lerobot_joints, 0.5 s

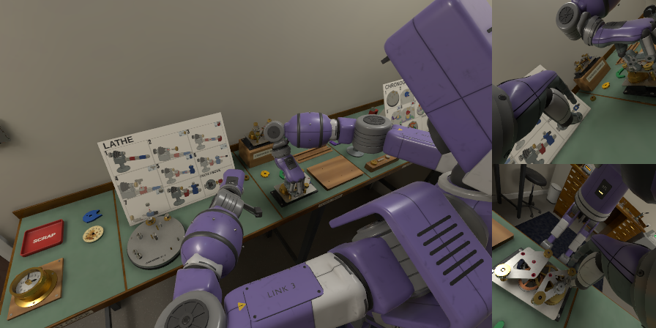R joints 105 -9 -93 45 113 -107 -129, 444 74 76, -1 0 -100, -99 -12 1, 21, tips 15 29 125, 24 65 126, 6 65 125, -10 40 66. L joints 49 84 -43 121 51 -15 23, 495 263 121, 41 -18 -89, -76 47 -44, 11, tips 15 -28 124, 16 -66 125, 7 -44 74, -10 -40 66. Torso joints 447. Base. Camera 1 477 713, 67 -33 -67, -44 -90 0
{"right_j1.pos": 105.2, "right_j2.pos": -8.9, "right_j3.pos": -93.2, "right_j4.pos": 45.3, "right_j5.pos": 113.3, "right_j6.pos": -107.4, "right_j7.pos": -129.3, "right_grip.pos": 22, "right_thumb_x.pos": 14.9, "right_thumb_y.pos": 28.6, "right_thumb_z.pos": 124.5, "right_index_x.pos": 23.7, "right_index_y.pos": 64.7, "right_index_z.pos": 125.9, "right_middle_x.pos": 6.0, "right_middle_y.pos": 65.3, "right_middle_z.pos": 124.9, "right_ring_x.pos": -9.8, "right_ring_y.pos": 40.3, "right_ring_z.pos": 65.8, "left_j1.pos": 48.7, "left_j2.pos": 84.4, "left_j3.pos": -43.3, "left_j4.pos": 120.8, "left_j5.pos": 51.1, "left_j6.pos": -14.9, "left_j7.pos": 23.4, "left_grip.pos": 12, "left_thumb_x.pos": 15.0, "left_thumb_y.pos": -28.4, "left_thumb_z.pos": 123.7, "left_index_x.pos": 15.5, "left_index_y.pos": -65.5, "left_index_z.pos": 125.4, "left_middle_x.pos": 6.6, "left_middle_y.pos": -44.1, "left_middle_z.pos": 73.8, "left_ring_x.pos": -9.8, "left_ring_y.pos": -40.3, "left_ring_z.pos": 65.7, "t1.pos": 446.8, "forward.pos": 0.0, "left.pos": 0.0, "turn_left.pos": 0.0}

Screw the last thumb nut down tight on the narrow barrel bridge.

{"right_j1.pos": 105.3, "right_j2.pos": -8.8, "right_j3.pos": -93.3, "right_j4.pos": 45.9, "right_j5.pos": 113.2, "right_j6.pos": -107.2, "right_j7.pos": -128.9, "right_grip.pos": 10, "right_thumb_x.pos": 14.9, "right_thumb_y.pos": 34.6, "right_thumb_z.pos": 124.5, "right_index_x.pos": 23.7, "right_index_y.pos": 56.7, "right_index_z.pos": 125.5, "right_middle_x.pos": 6.0, "right_middle_y.pos": 61.3, "right_middle_z.pos": 125.9, "right_ring_x.pos": -9.8, "right_ring_y.pos": 40.6, "right_ring_z.pos": 65.0, "left_j1.pos": 48.7, "left_j2.pos": 84.4, "left_j3.pos": -43.3, "left_j4.pos": 120.8, "left_j5.pos": 51.2, "left_j6.pos": -14.8, "left_j7.pos": 23.4, "left_grip.pos": 12, "left_thumb_x.pos": 15.0, "left_thumb_y.pos": -28.5, "left_thumb_z.pos": 123.7, "left_index_x.pos": 15.5, "left_index_y.pos": -65.7, "left_index_z.pos": 125.4, "left_middle_x.pos": 6.6, "left_middle_y.pos": -44.0, "left_middle_z.pos": 73.9, "left_ring_x.pos": -9.8, "left_ring_y.pos": -40.3, "left_ring_z.pos": 65.8, "t1.pos": 446.8, "forward.pos": -0.1, "left.pos": 0.1, "turn_left.pos": 0.0}
